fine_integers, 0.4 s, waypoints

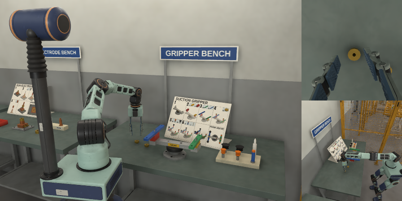R 686 -16 924, 2 2 -100, 19 -98 -2, 52. Base. Camera -952 -464 1581, 95 20 -25, 20 -98 -3
68594,-1572,92410,-31092,-2910,-365,5243,0,0,0

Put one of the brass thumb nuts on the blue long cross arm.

67640,-1964,87661,-31212,-1187,-372,4318,8,-2,0
